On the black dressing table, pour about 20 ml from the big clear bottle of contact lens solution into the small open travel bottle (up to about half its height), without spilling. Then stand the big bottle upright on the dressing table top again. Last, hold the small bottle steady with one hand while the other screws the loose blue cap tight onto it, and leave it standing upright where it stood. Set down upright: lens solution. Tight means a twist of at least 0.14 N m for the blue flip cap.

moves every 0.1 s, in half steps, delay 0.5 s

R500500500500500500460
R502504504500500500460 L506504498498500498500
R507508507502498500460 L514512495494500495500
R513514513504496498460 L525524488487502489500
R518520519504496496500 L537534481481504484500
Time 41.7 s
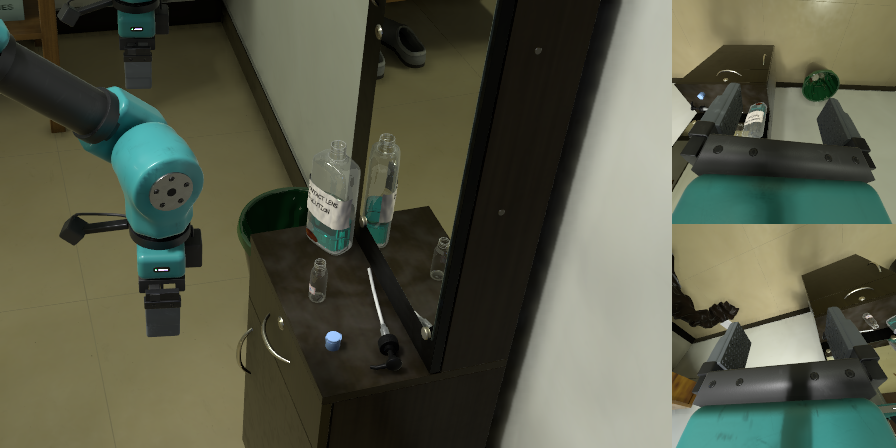C539 R467735501500600500484500599094 L443733626500600500485500599094

R524528528506494496500 L546542478478502478500
R529536534508492495500 L552544478478502474500
R533542537509492493500 L556548475479502470500
R535542539509492493500 L558548475483500467500
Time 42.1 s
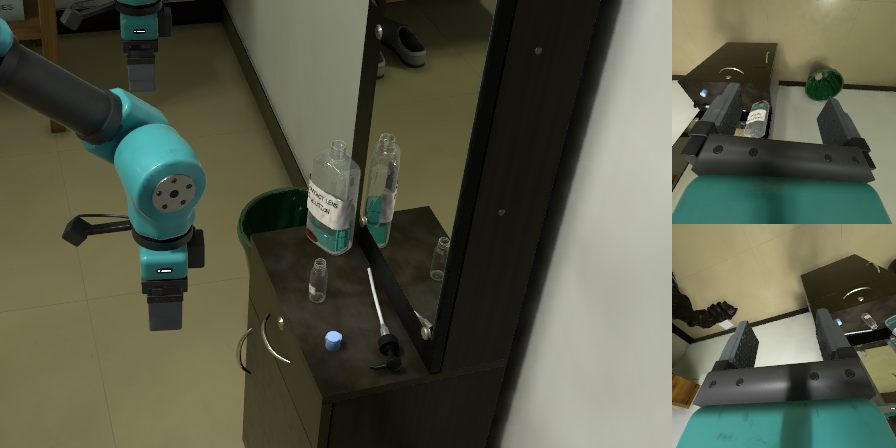C539 R468736502500600501483499599068 L445734625503600496485504599094

R537542539509492491500 L560548477487496467500
R537542539509492491500 L562548479491496465500
R536544541509492491500 L565550481495494464500
R536544541509492489500 L563548483497492464500
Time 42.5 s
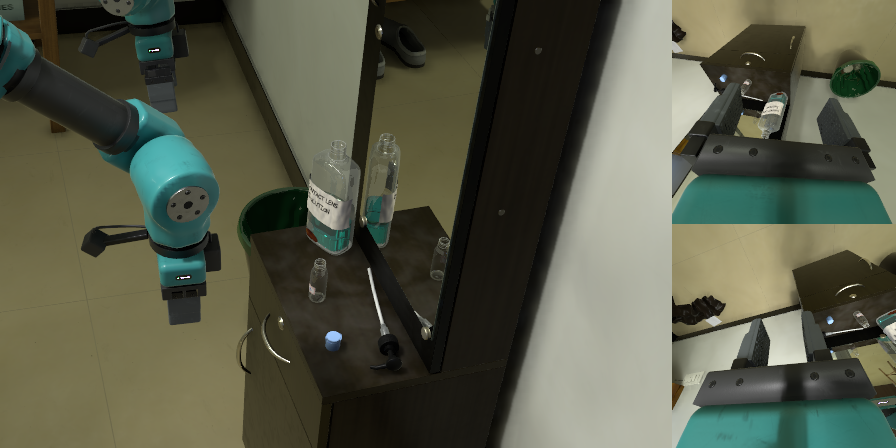C539 R475744509504600507477494597041 L457745620523595479490524597094

R537544539509492489500 L563548483499492462500
R537542539507492489500 L561544485501492462500
R537542537507492487500 L557540487503490464500
R537542539509492485500 L553536490503488466500
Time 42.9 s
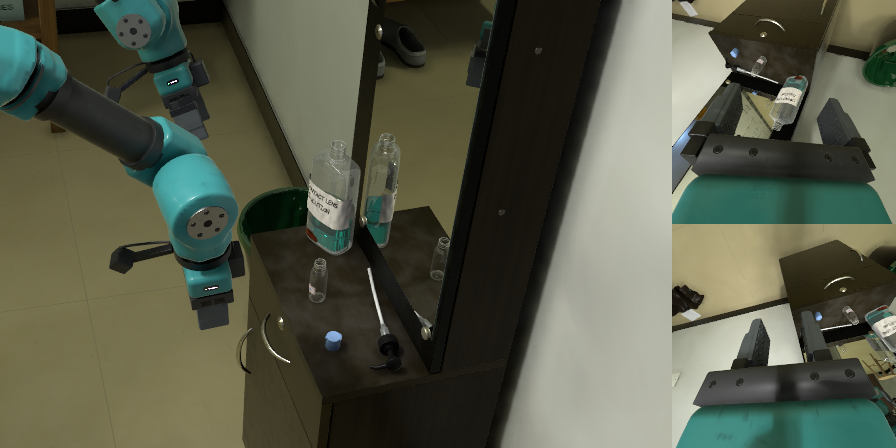C539 R482752517509599513472490595041 L469754616543586474494532595094

R539544539509492485500 L549532490505488465500
R537542537507494485500 L546526494509486467500
R537544537507494485500 L542524497513484469500
R539542539507494483500 L538522497516482471500
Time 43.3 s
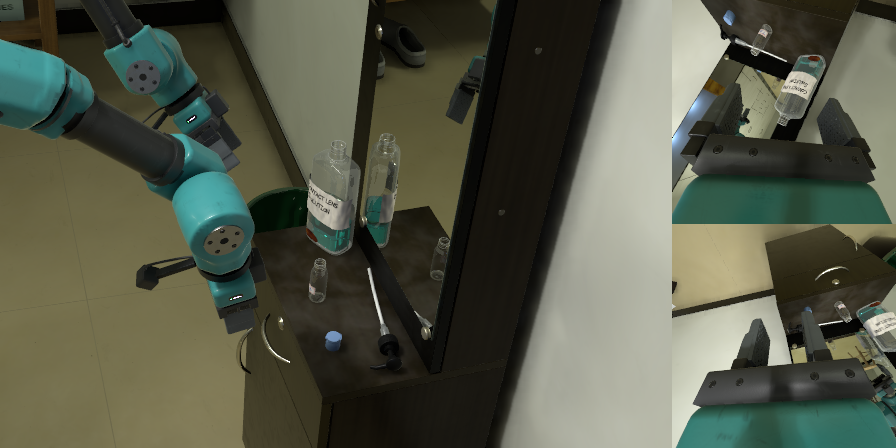C539 R490762526515597520465487593041 L482764612566571477497533594094

R539542537507494483500 L534518499516482475500
R539542537506494481500 L532516501518480476500
R539544537506494479500 L530516502520478476500
R537542537504496480500 L526514502520478476500
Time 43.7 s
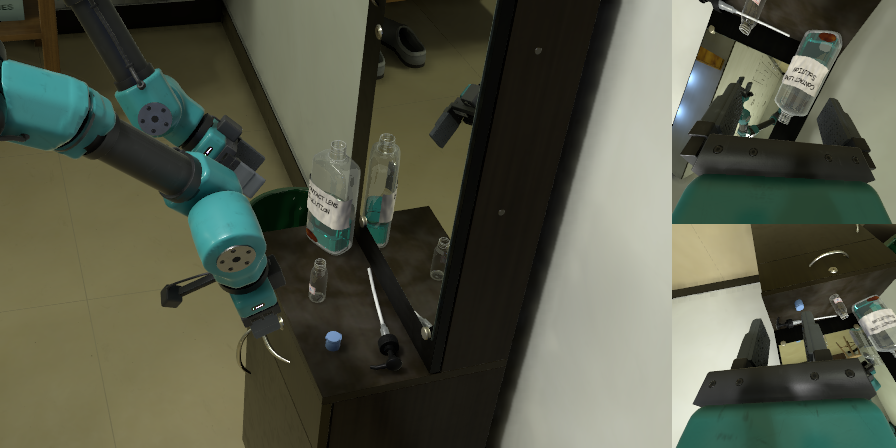C539 R498771534524593527458485590041 L493771611583554488496528596094

R537540535504496480500 L524512504518476478500
R539540535504496478500 L522510504518476480500
R539540533504498476500 L520508504518474480500
R535536531502498478500 L520508504516474481500
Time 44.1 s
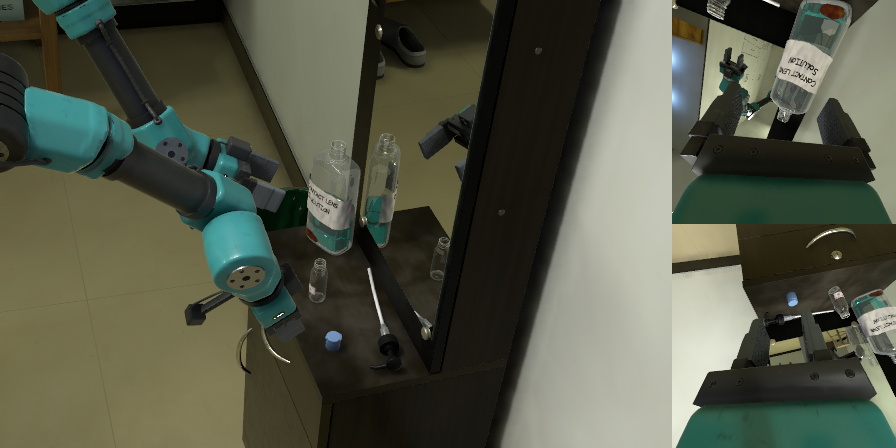C539 R507781543535588533452487587041 L501775611593537507486517598094

R530530526500498480500 L518508503515474483500
R526526522501500482500 L514506505513474485500
R517518515501500486500 L510502505511480487500
R511512509501500492500 L506502503507486491500
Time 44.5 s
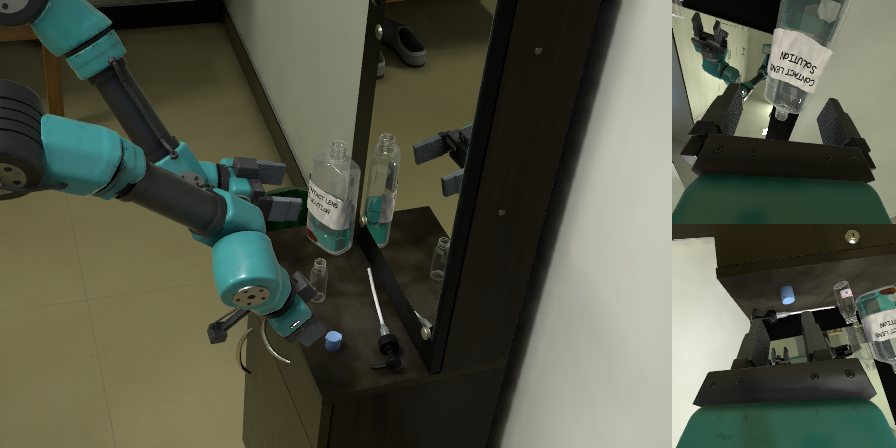C539 R515790551547580537448492585041 L506777612594520528471506595094

R506506505500500496500 L502502500503492494500
R502504504500500498500
hold
hold
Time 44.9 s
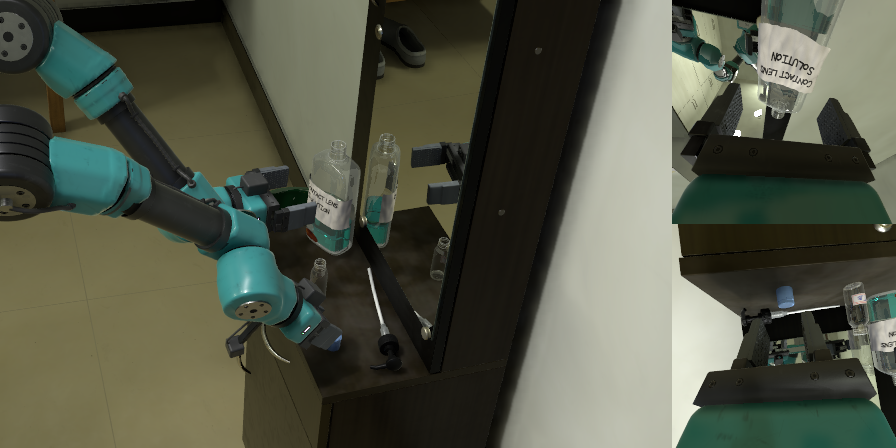C539 R521796556557573538446498584041 L510779613588505547453501588094

L502500502
R502502502 L508498505
R504506506 L517498511
R509512509 L527498516
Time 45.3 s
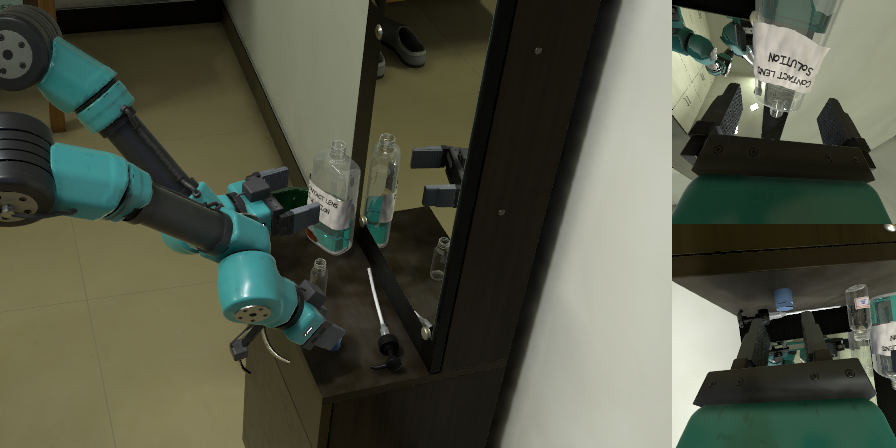C539 R523797557560571538446500584041 L510779613586500551449501586094

R513516511500498502500 L536498521
R513520511 L540500523
R515520513 L542498525
R517520513 L540500521
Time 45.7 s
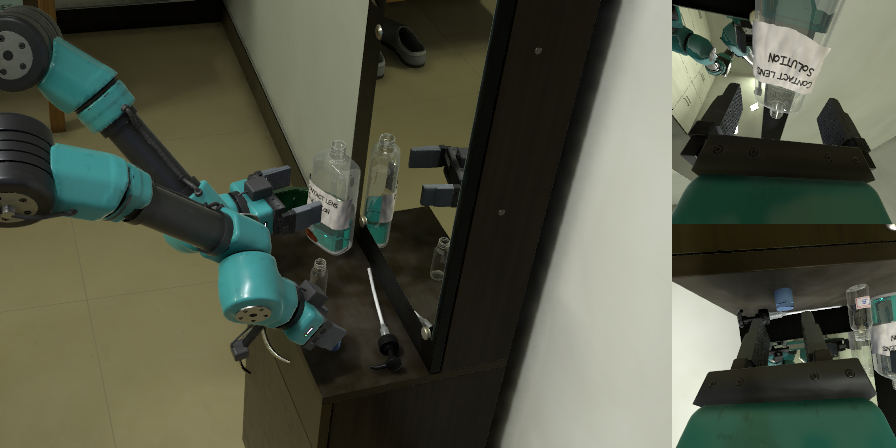C539 R523798557560571538446500584041 L512779614586500551449501586094

R515520511500500498500 L534500519502500500500
R511514507 L523500514
R506508503 L515500511500500500500
R504502502 L508500505
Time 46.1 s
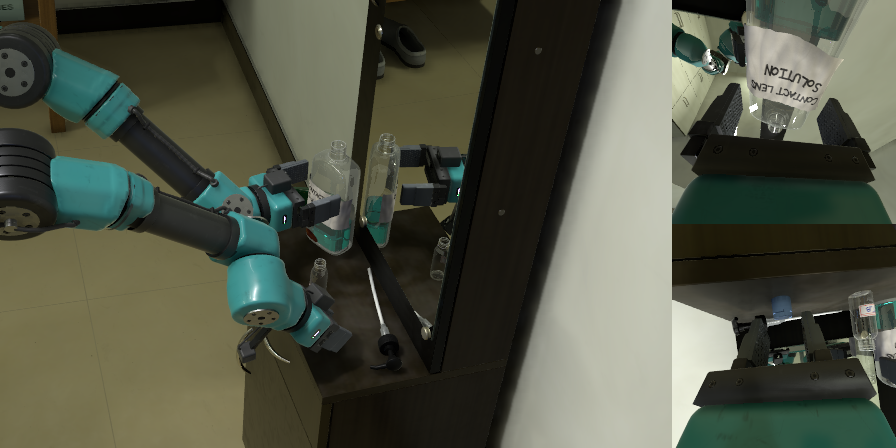C539 R526802560559571538446499584041 L521778619586500551449501586094

R502502502
hold
hold
hold
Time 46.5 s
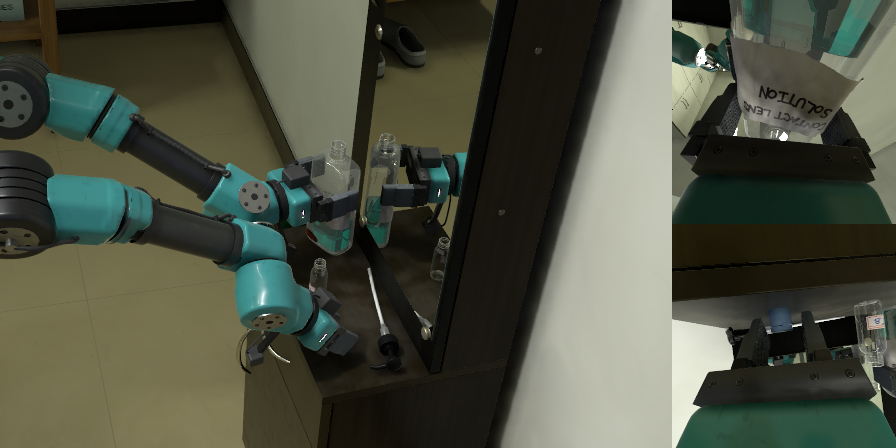C539 R529805562559571538446500584041 L526778623586500551449500586094

R500500500500502500494 L500500500500500500494
hold
L500500500500500500494
R500500498500500500494
L500500500500500500494
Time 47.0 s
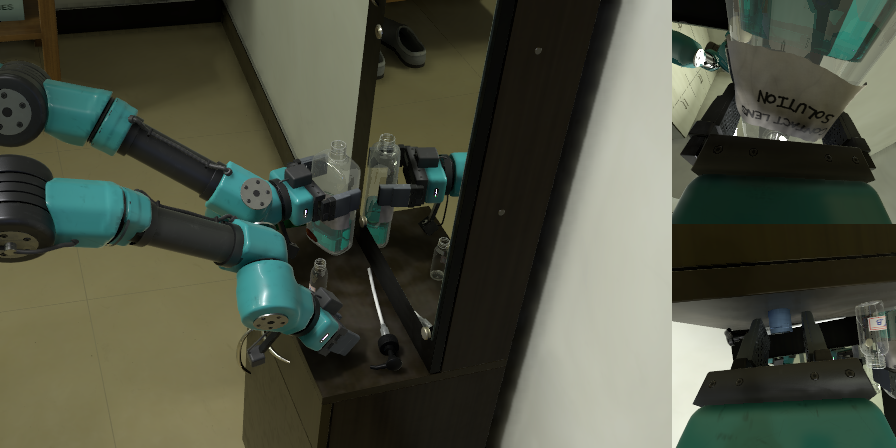C539 R529805562559571538446500584041 L527778623586500551449500586094

R500500500500500500494
hold
R500500500500500500494
hold
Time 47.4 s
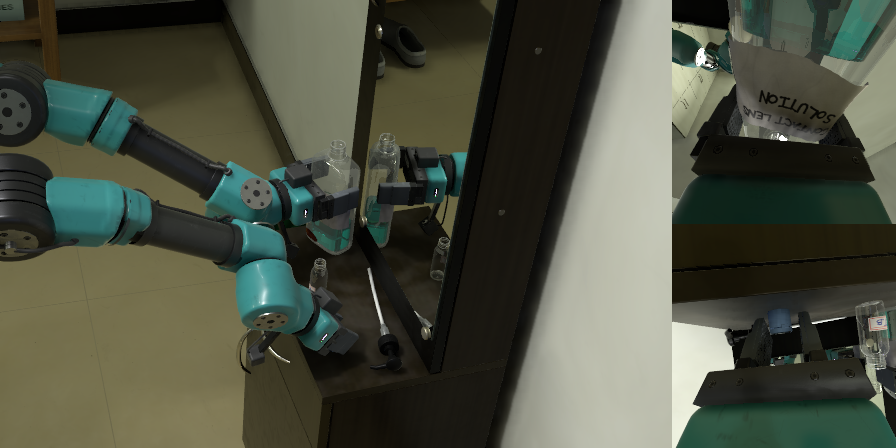C539 R529805562559571538446500584035 L527778623586500551449500586084

hold
hold
R500500500500500500494
hold
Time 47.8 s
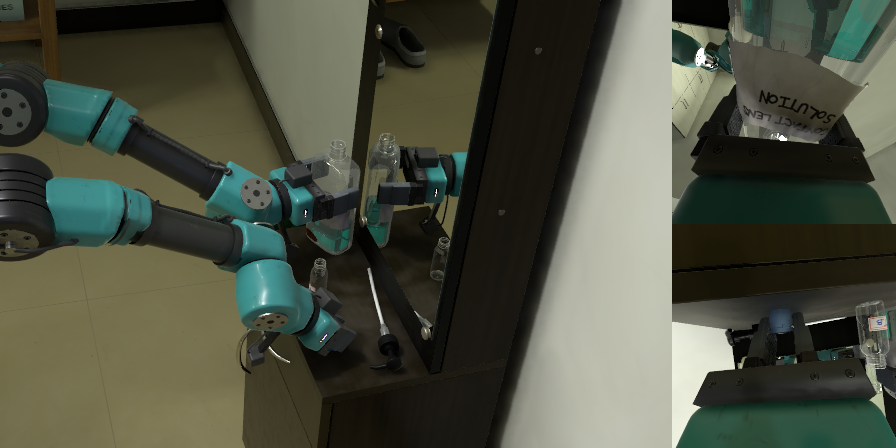C539 R529805562559571538446500584023 L527778623586500551449500586084

hold
R500498500 L500496500
R498496500500500502500 L498492498
R494488500499502508500 L496484498502500502500
R488478499497504514500 L494476497504502502500
R482468501496508520500 L494470495510506505500
R476462506492510525500 L496476494519510508500
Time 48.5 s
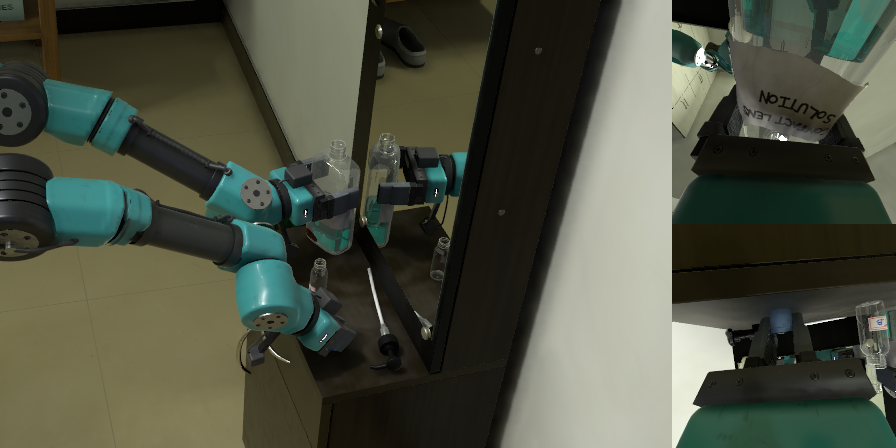C539 R529805562559571538446500584022 L527778623586500551449500586084

R473460514490512525500 L498484494525514512500
R470464521488514523500 L500492494529516514500
R470468523488514519500 L500494494531516513500
R470472527487512515500 L499498490531516511500
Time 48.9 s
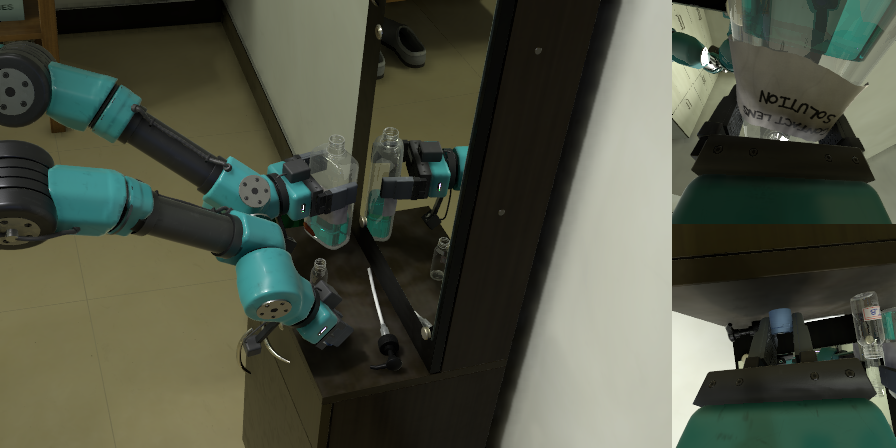C539 R527801562555576536448497586022 L526774622587500550450497587084

R476480522489510511500 L499502486531516511500
R481488518493508507500 L497508482533516509500
R491492509496504504500 L494512478533516507500
R495496506498502502500 L492514477535516507500
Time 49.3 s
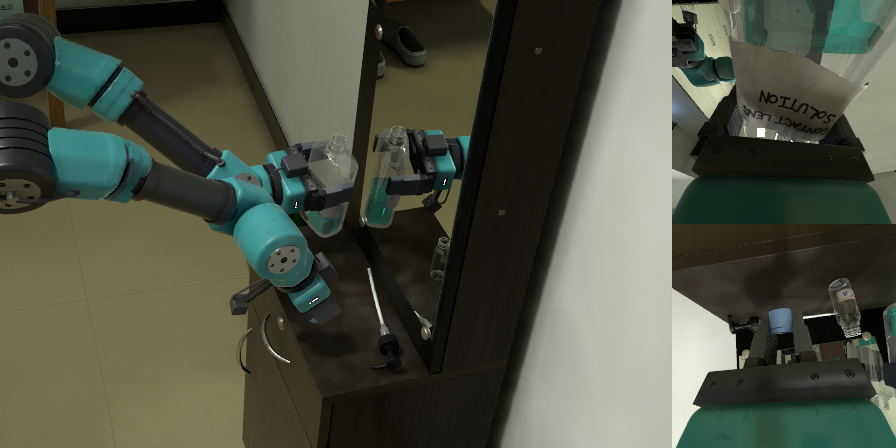C539 R521793565543587524458496591022 L525771621591499540461475589084

R498500502 L494514476535514507500
L494516476535514507500
L492518475535516507500
L492518477533516507500
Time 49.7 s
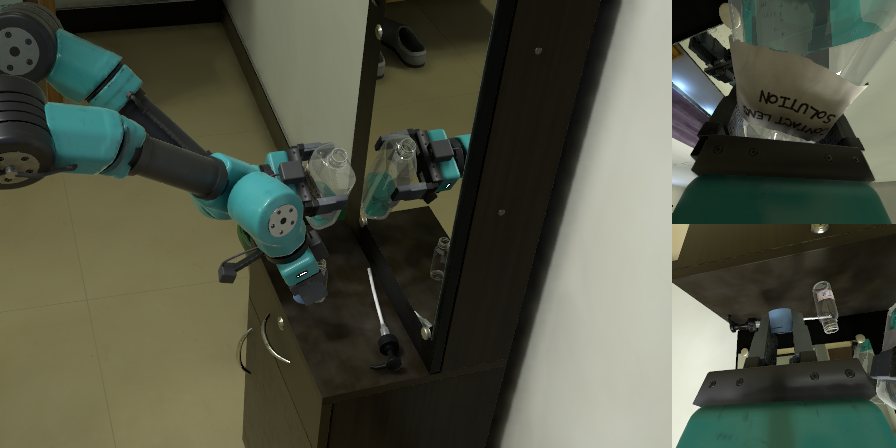C539 R516789569538591515465500593022 L525772618596498529474451584084

L494518478533514505500
L495522482535510505500
L495524486537506505500
L497526492537504505500
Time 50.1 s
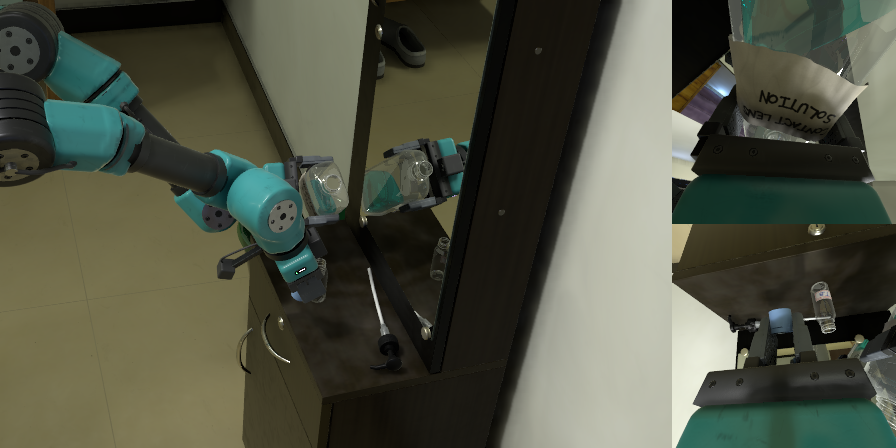C539 R516789570538591514465500594022 L523777612599498515488428568084

L500526494534502503500
L500522494534500501500
L500512496532500501500
L500506496528500502500
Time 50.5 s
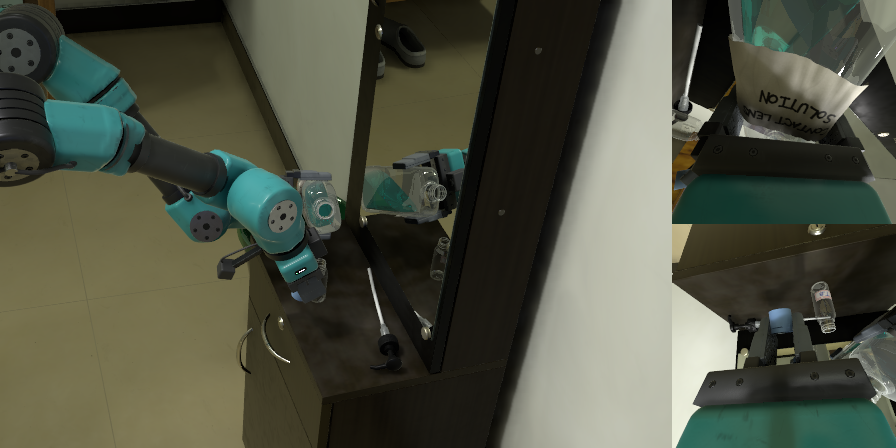C539 R516789570538591514465500594022 L522781608600500507496412548084

L502504498522500502500
L502502498516500501500
L500500500510500499500
L500498500504500500500
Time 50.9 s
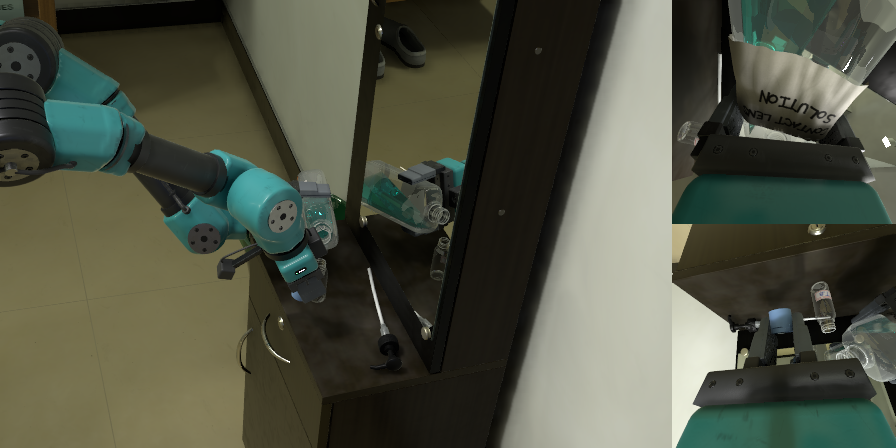C539 R516789570538591514465500594022 L522786607600500506498404527084

L500498500
hold
hold
L500500500
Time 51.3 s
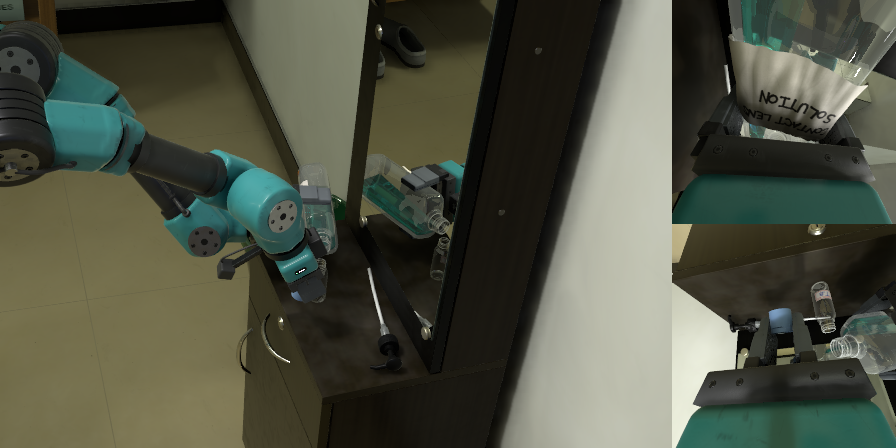C539 R516789570538591514465500594022 L522787606600500506499401512084

hold
hold
hold
hold
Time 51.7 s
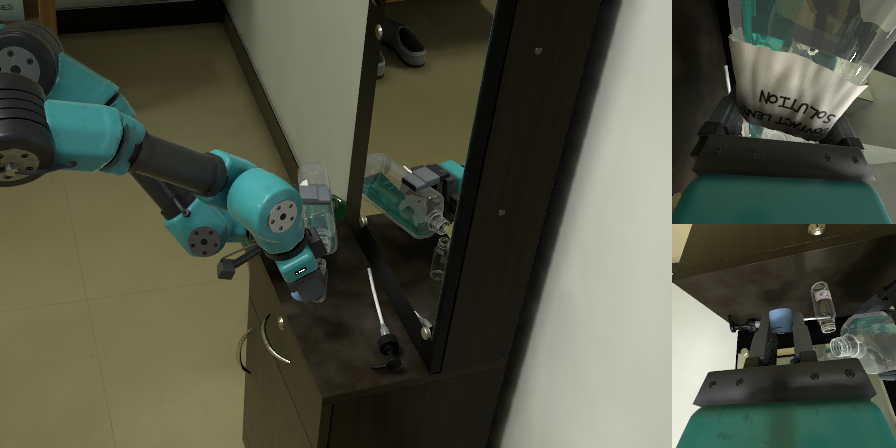C539 R516789570538591514465500594022 L522786606600500506499401511084

hold
hold
hold
hold
